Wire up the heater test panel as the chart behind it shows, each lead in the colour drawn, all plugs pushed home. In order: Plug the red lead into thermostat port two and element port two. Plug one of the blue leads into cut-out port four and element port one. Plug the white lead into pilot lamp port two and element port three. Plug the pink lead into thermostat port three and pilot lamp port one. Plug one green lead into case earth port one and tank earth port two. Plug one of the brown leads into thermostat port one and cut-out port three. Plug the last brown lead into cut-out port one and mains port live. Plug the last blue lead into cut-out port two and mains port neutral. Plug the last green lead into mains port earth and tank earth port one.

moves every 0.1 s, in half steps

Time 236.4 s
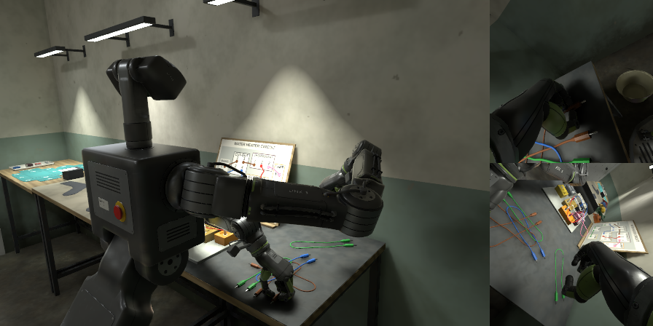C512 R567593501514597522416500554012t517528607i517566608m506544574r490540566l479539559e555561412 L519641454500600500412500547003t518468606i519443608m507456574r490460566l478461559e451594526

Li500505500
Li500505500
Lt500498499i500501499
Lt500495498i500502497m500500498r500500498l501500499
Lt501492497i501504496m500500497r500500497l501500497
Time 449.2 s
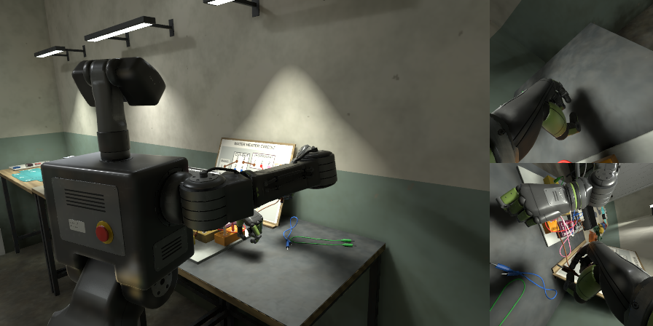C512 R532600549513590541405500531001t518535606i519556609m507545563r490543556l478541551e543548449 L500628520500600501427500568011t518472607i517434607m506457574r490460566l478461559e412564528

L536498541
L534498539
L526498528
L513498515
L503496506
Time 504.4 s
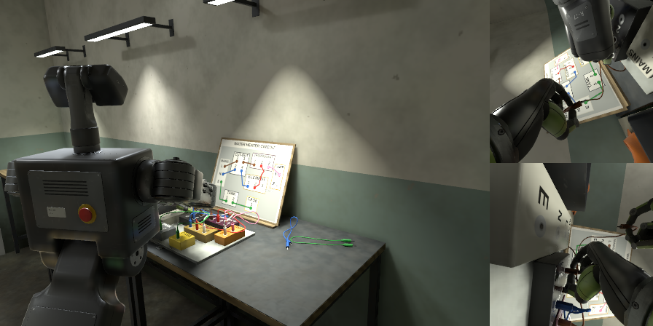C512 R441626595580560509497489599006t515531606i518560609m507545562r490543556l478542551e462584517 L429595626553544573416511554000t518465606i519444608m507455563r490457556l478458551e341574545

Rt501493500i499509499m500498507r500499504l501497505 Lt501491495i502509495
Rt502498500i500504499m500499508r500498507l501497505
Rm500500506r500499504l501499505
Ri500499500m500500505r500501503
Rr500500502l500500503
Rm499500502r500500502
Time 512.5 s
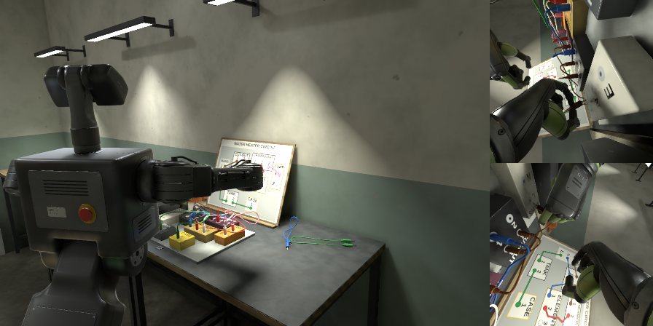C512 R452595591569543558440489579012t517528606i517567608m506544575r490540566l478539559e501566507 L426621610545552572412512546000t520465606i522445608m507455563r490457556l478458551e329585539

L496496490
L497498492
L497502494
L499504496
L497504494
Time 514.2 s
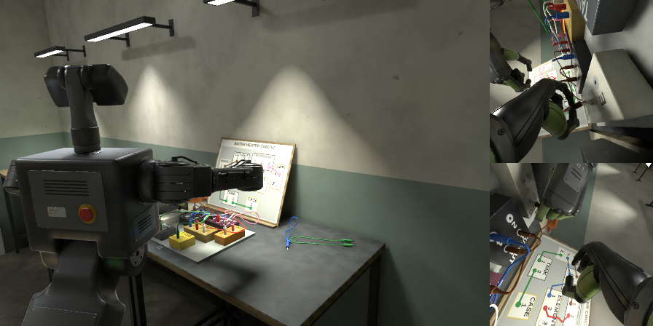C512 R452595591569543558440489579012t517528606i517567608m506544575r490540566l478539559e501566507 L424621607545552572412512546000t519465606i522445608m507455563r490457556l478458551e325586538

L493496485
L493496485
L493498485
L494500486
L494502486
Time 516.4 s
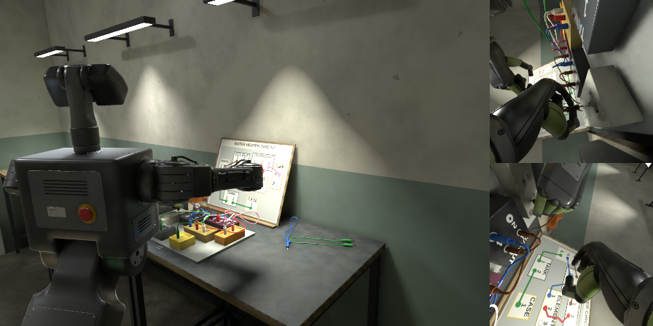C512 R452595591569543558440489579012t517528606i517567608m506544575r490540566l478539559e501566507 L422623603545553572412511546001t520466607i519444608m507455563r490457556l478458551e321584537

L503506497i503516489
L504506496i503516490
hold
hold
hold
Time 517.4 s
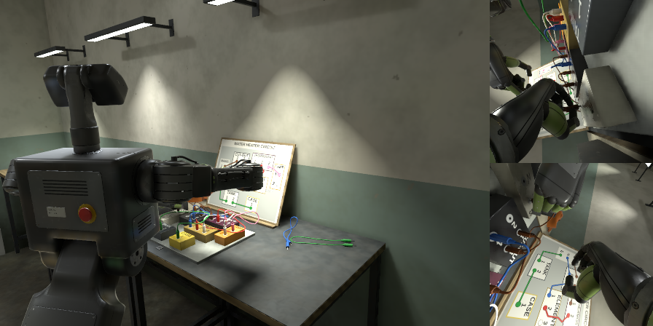C512 R452595590569543558440489579012t517528606i517567608m506544575r490540566l478539559e501566507 L421624603545552572412511546000t519464606i518444609m507455563r490457556l478458551e321586536

L501522496
L501526496t505473480i507527477
L501526496
L499524493
L497522494t504474481
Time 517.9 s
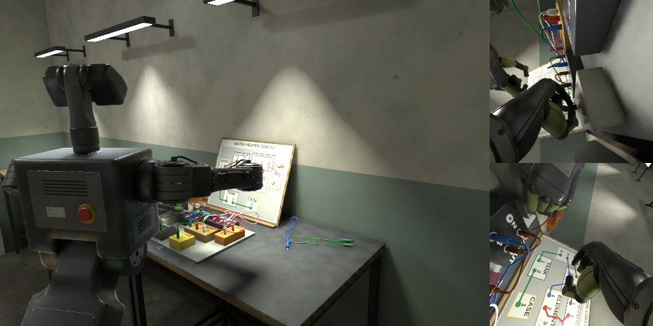C512 R452595590569543558440489579012t517528606i517567608m506544575r490540566l478539559e501566507 L421626603545552573412512546000t517463606i518443609m507455563r490457556l478458551e322588535

hold
L500514494
hold
hold
L500514494
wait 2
R503490497496494504500
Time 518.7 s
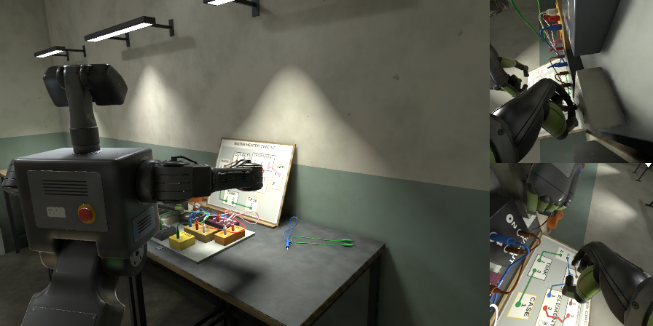C512 R452595591569543558440489579012t517528606i517567608m506544575r490540566l478539559e501566507 L421626603545552572412512546000t517463606i518443609m507455563r490457556l478458551e322588535

R506482494492488509500 L500514497
R508474491486482511500 L500508497
R511472489480476514500 L500502497t503479486i505522483
R511474489482478513500 Lt501492496i502509496
R508482486487484510500 L500502497t500501500i500499500
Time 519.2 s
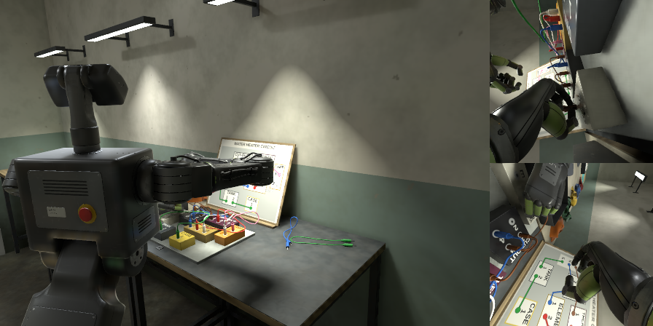C512 R454589589554558561428493570012t517528606i517567608m506544575r490540566l478539559e510559500 L421626603545553572412511546000t517464606i518443610m507455563r490457556l478458551e322588535

R507486487487486507500 Lt500503500i500497500
R508488489486486506500 Lt500505500i499494500
R515490481480480509500 Lt500511501i498489498m500501505r500502503l500502504
R521492473477476512500 L499494496t500507501i499492498m500500506r500503504l500501503
R525494469475474512500 L494484486t500503500i499497499m500500506r500502506l501502506
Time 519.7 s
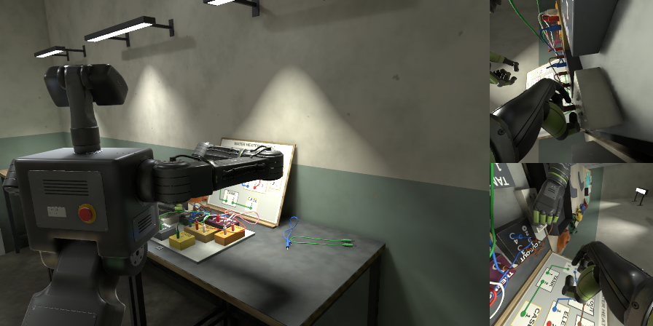C512 R457587584539571559418497557012t517528606i517567608m506544575r490540566l478539559e517553493 L421627603545553572412511546013t517473607i517433608m507456567r490459559l478460553e322588535

R524498467473474510500 L488470477i500501500m500500506l501500503
R524498467472474509500 L491452475496494504500m500501505l500500503e472426523
R522498469473476507500 L496444476490490507500r500500502l500500502e483382540
R518498476479480504500 L501450484487488507500r500500502e500374537
R514498480483486503500 L504464490487488507500r500500502e517398528
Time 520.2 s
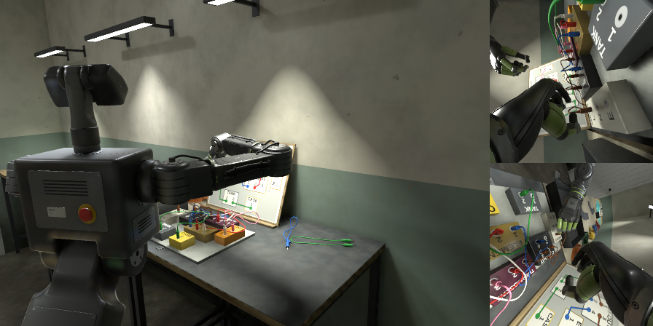C512 R463588577523585548408503539012t517528606i517567608m506544575r490540566l478539559e522549486 L420617598539557572410510541012t517472606i517434608m507457574r490460563l478460558e317566541

R510498484486488503500 L507470493486490506500r500500502l500500501e520428520
R510498484487488502500 L507472493487490504500
R511500480483486500500 L511462491485486507500
R518500473477482500500 L514448491479480510500l501501501
R522498469475478500500 L518434493476476510500
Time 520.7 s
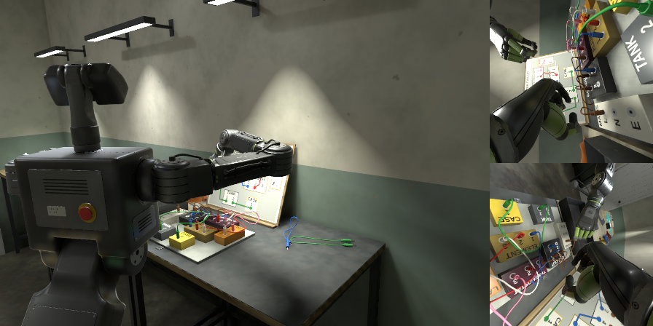C512 R467588571515592535403507523012t517528606i517567608m506544575r490540566l478539559e522548486 L422606596525570566404509527012t517472606i517434608m507457574r490460566l478460559e320556544

R524498467472476500500 L520432491476476510500
R522498469472476497500 L520432491476476507500
R522498469472478495500 L518434493475474506500
R522498469472480495500 L518438493473474504500e545454508
R521498470474480495500e485488521 L524442490473476504500e548454505
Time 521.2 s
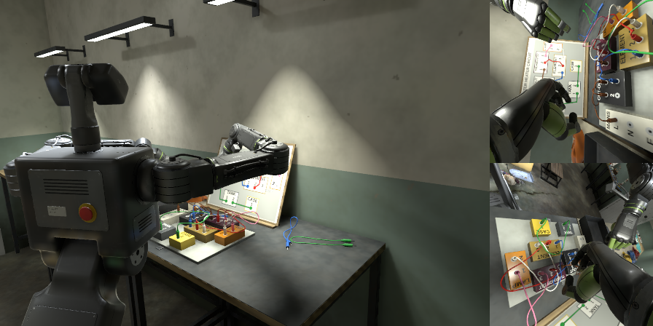C512 R473588563512598515401512502012t517528606i517567608m506544575r490540566l478539559e519547490 L427590594507585553400506504012t517472606i517434608m507457574r490460566l479461560e330544547

R518498473479482493500 L531454488475476503500
R513496481486488494500 L539462485475476500500
R506498489491494497500 L545476483473474499500
R501498496496498499500 L552484481475474497500
L558492478475474497500
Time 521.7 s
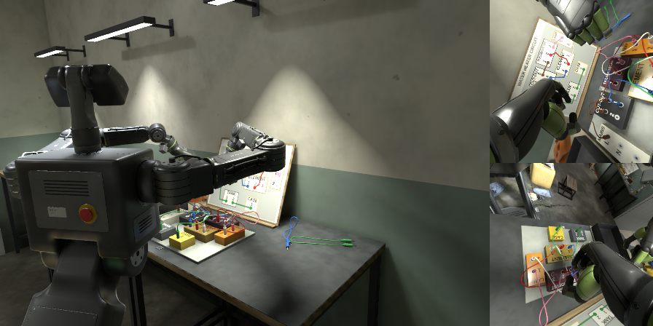C512 R478589558515599502402516488012t517528606i517567608m506544575r490540566l478539559e517546492 L439581589497596527403503476012t517472606i517434608m507457574r490460566l479461560e345537548

R497498497 L559496477476476496500e571494497
R497498497 L559498477476476493500e569496495
L555498478476476493500
L546500481480480495500
L532500487487486496500
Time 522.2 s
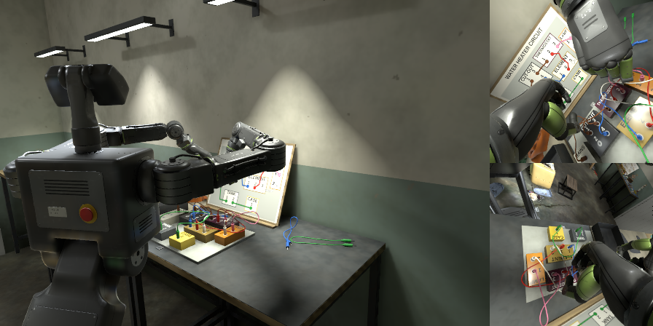C512 R478589558516599502402516488012t517528606i517567608m506544575r490540566l478539559e517545492 L455581583498600503411500455012t517472606i517434608m507457574r490460566l479461560e362537546

L517498491493490496500
hold
L497496497
hold
hold
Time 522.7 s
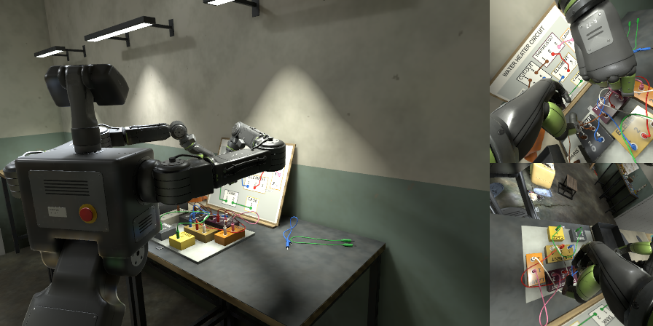C512 R478589558516599502402516488012t517528606i517567608m506544575r490540566l478539559e517545492 L458581582500600500413500451012t517472606i517434608m507457574r490460566l479461560e365537546

hold
hold
R496498499 L494498500
hold
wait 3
B502493492
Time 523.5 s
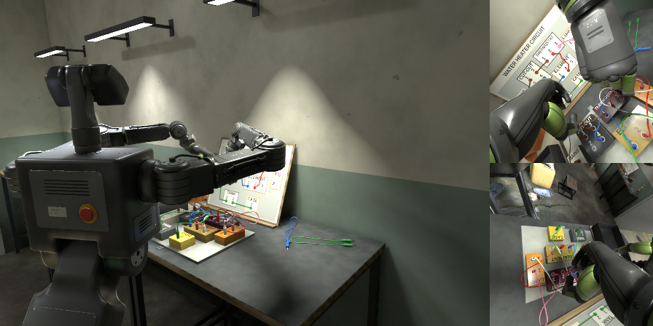C512 R478589558516599502402516488012t517528606i517567608m506544575r490540566l478539559e517545492 L458581582500600500413500451012t517472606i517434608m507457574r490460566l479461560e364537546

B506481478
B509468462
R514504497 L514502497 B511458451
B512452445
B512453446
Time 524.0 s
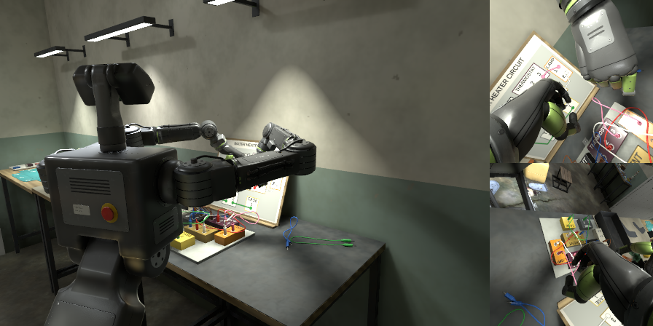C512 R512589545516599499401516502012t517528606i517567608m506544575r490541566l478539559e541546474 L496582572500600500406500465012t517472606i517434608m507457574r490460566l479461560e398537550

B510459452
B507470465
B504484481
hold
hold
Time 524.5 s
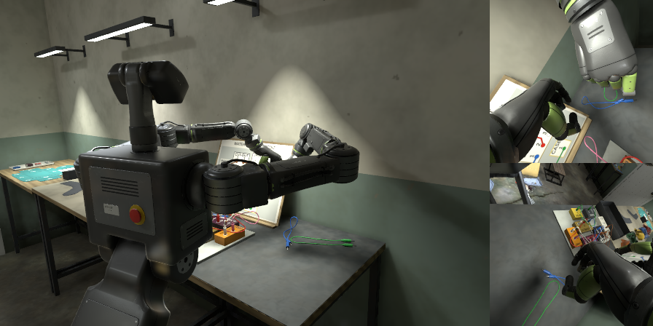C512 R536589531515599498402515513012t517528606i517567608m506544575r490540566l478539559e558545459 L523581560499600500403500475012t517472606i517434608m507457574r490460566l479461560e422537550

hold
hold
hold
hold
hold
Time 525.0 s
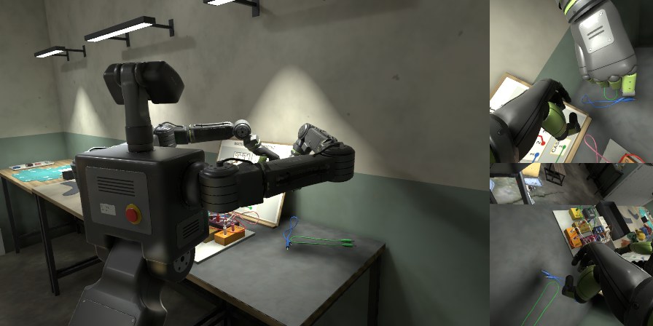C512 R536589532515599498402515513012t517528606i517567608m506544575r490540566l478539559e557546458 L523581560500600500403500475012t517472606i517434608m507457574r490460566l479461560e423537549

hold
hold
hold
R500516497 L500516497
R500540497 L499538496
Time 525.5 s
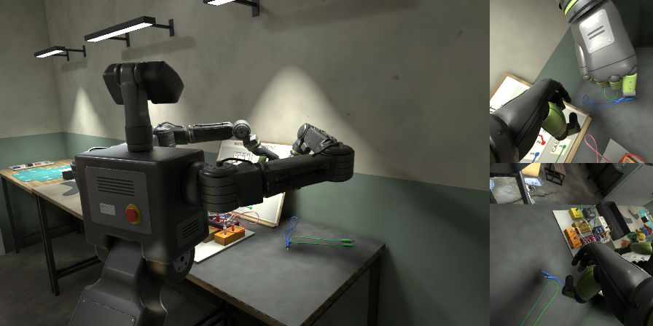C512 R535590532516599498402516513012t517528606i517567608m506544575r490540566l478539559e558546458 L522583561500600500403500475012t517472606i517434608m507457574r490460566l479461560e423538550

R499566499 L497566497
R497584500 L496586499
R497594500e499538499 L497596497e504546501
R499596499e497536503 L497594497
R497592497 L499590496
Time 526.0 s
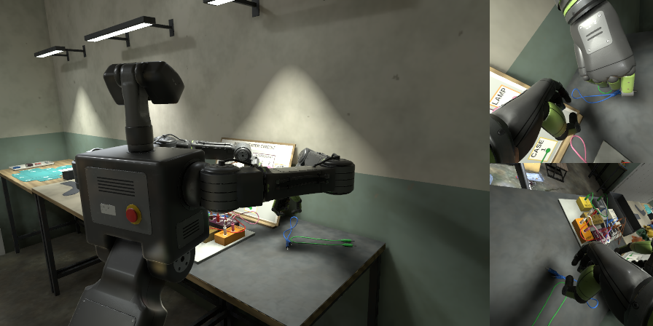C512 R536611532516599498402516513012t517528606i517567608m506544575r490541566l478539559e558556458 L523603561500600500403500475012t517472606i517434608m507457574r490460566l479461560e424549551

R497582497 L499582496
R499560499 L497562497
R499538499 L499538499
R497518500 L497516500
hold
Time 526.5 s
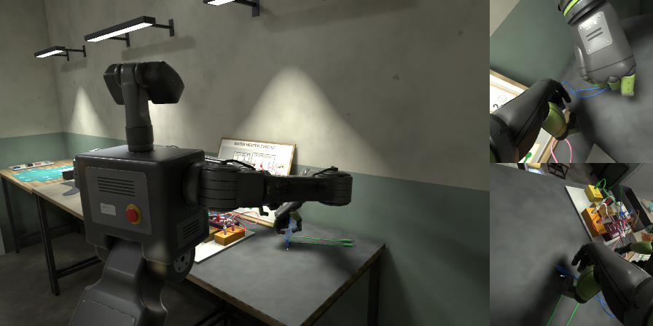C512 R536629532515599498402515513012t517528606i517567608m506544575r490540566l478539559e557563459 L523621560499600500403499475012t517472606i517434608m507457574r490460566l479461560e425558550

hold
hold
hold
L499498499
R499496499
L499496496
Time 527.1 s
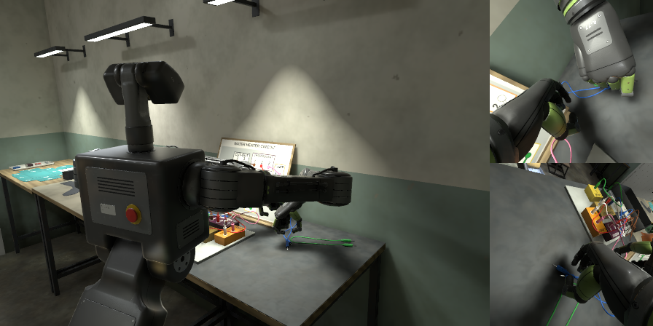C512 R536629532515599498402516513012t517528606i517567608m506544575r490540566l478539559e557563459 L523621560500600500403500475012t517472606i517434608m507457574r490460566l479461560e425558550

R497496497 L497496497
hold
hold
R494516503499494499500
R492534506499490499500
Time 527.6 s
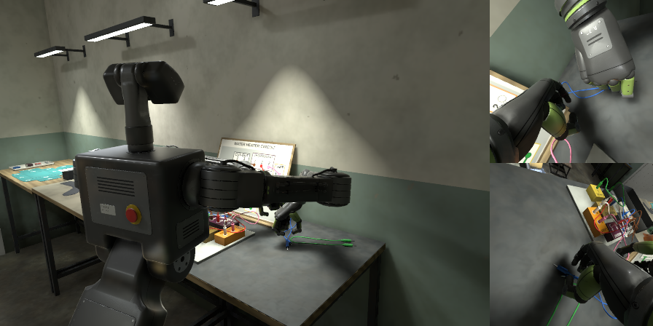C512 R535632532516599498402516510012t517528606i517567608m506544575r490540566l478539559e556564460 L523621560500600500403500475012t517472606i517434608m507457574r490460566l479461560e425558550

R490544504500490500500
R492544503500492500500e487518519
R493536501
R496524501
hold
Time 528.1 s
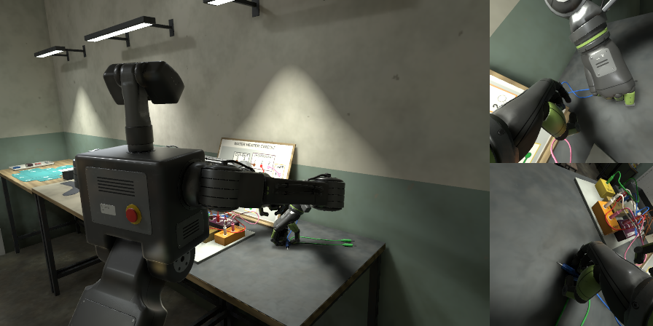C512 R534641533516599499401516506012t517528606i518566607m506544575r490540566l478539559e553569463 L523621560500600500403500475012t517472606i517434608m507457574r490460566l479461560e425558550

R499502499
hold
hold
R496498499500500503500
R490496499500500506500
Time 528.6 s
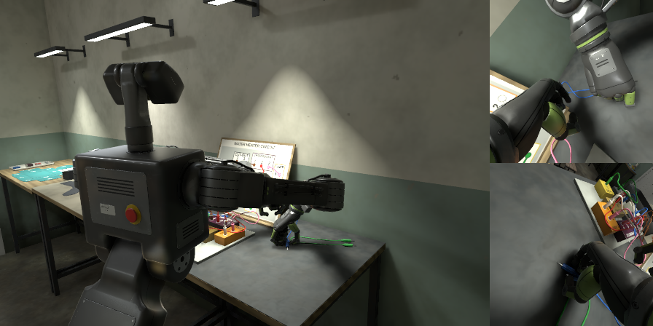C512 R534641533514599499401514506012t517528606i518566607m506544575r490540566l478539559e553569463 L523621560500600500403500475012t517472606i517434608m507457574r490460566l479461560e425558550

R489496500502500510500i499500501
R487498502503500511500
R489498500502500510500
R490498499500500508500
R493498499i500500499
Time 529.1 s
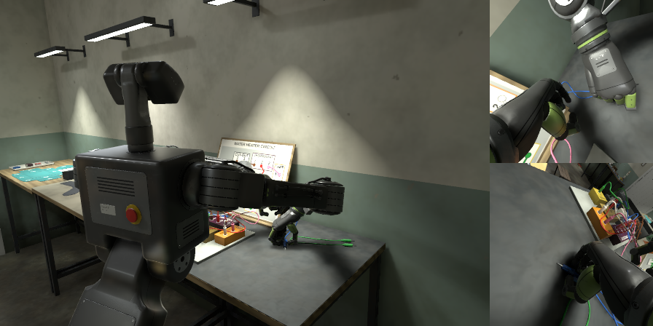C512 R531641533505600499400505506012t517528606i517566608m506544575r490540566l478539559e553571463 L523621560500600500403500475012t517472606i517434608m507457574r490460566l479461560e425558550

hold
Ri501495500
hold
hold
Ri500495500
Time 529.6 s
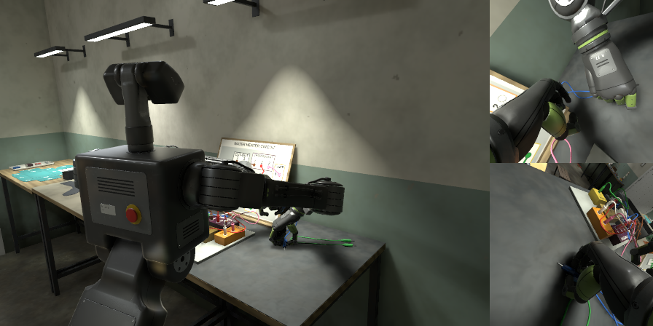C512 R531641533505600499400505506010t517528606i518562608m506544575r490540566l478539559e553571463 L523621560500600500403500475012t517472606i517434608m507457574r490460566l479461560e425558550

Ri500495500
Ri501495500
Ri501494499
Ri501494499
Rt500501500i500499499
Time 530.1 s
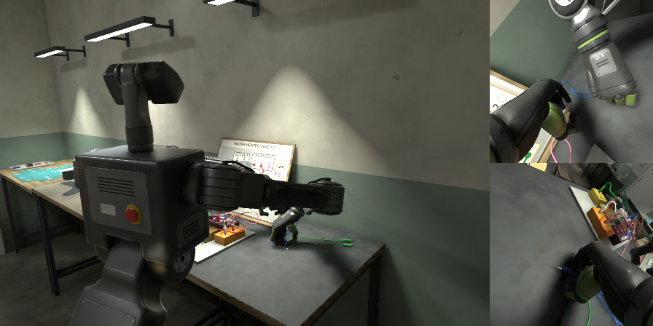C512 R531641533505600499400505506007t517528606i519554608m506544575r490540566l478539559e553571463 L523621560500600500403500475012t517472606i517434608m507457574r490460566l479461560e425558550

Rt500504499i500499499m500500498r500500499l501500499
Rt500506498i500497498m500500497r500500497l501500497
Rt501506498i501496498
Rt501505498i501494497m500500497r500500497l501500497
Rt500505498m500500497r500500497l501500497
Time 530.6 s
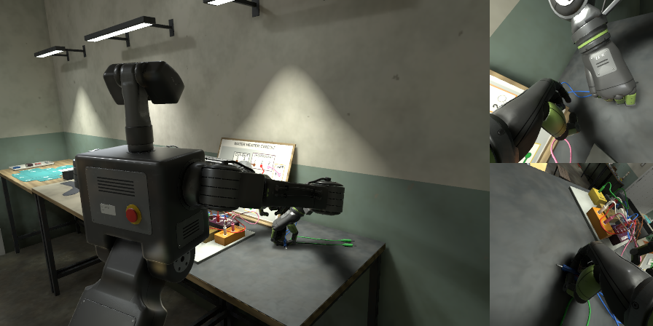C512 R531641533505600499400505506001t518533606i519554607m506544572r490540563l479539556e553571463 L523621560500600500403500475012t517472606i517434608m507457574r490460566l479461560e425558550

Ri501493497m500500497
R494500500500500503500m500500497r500500497l500500498
R493502499500500506500t500503498m500500497r500500497l500500498
R493504499500500506500
R493504499501500504500m500500497r500501498l500501498
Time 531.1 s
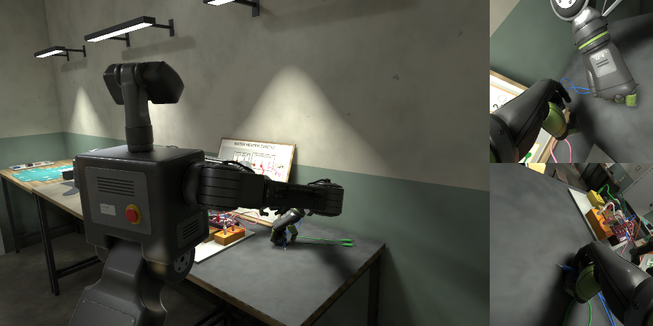C512 R530642533501600500400501506000t518534606i519555608m506544567r491540558l479539553e552572463 L523621560500600500403500475012t517472606i517434608m507457574r490460566l479461560e425558550

R494504500
Rm500500497r499501498
hold
R497502500500500500500m500501498r499501499l500501500
Rt500502499i501495498
Rt500501499i500498499m500500501
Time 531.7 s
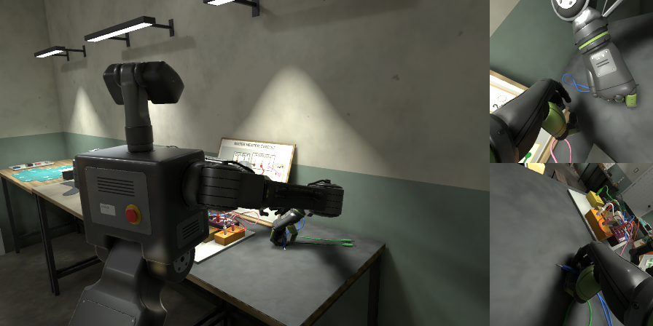C512 R530642533500600500400500506001t518534606i519555608m506545563r490542557l478541551e552573463 L523621560500600500403500475012t517472606i517434608m507457574r490460566l479461560e425558550

Rt500499500i500501500r500499500l500499500
Rt500496501i500503500
Rt500494501i500505500
Rt499491501i498512500m500499504r500500504l501499504
Rt498491501i498513500m500500506r500499504l501499503
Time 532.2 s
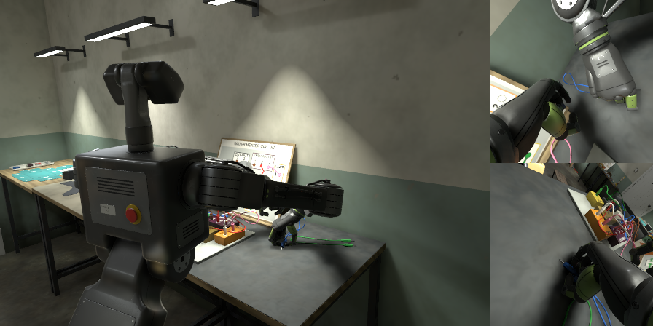C512 R530642533500600500400500506009t518528606i519560607m506544565r490541558l478540552e552573463 L523621560500600500403500475012t517472606i517434608m507457574r490460566l479461560e425558550

Rt498493500i498511500m500500506r500502505l501499506
Ri498506500m500500506r500500505
Rt499500500i499501500m500499505r500500505l500500504
R499500499t500504500i500496500m500500502r500499502l500501501
Rt501507499i501493499m500500497r500500497l500501498
